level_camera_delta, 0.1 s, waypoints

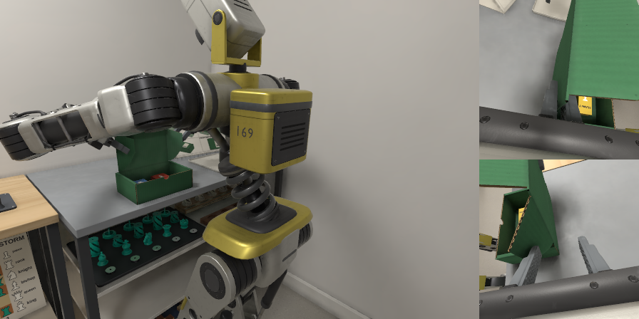R -267 263 1134, -53 65 -55, -73 0 69, 59. L -409 263 957, 56 64 53, 71 -4 -70, 7. Base. Camera 1217, 1 29 96, 100 -3 0

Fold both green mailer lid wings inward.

R493498457499500499501 L500500502500498500493 B500500500
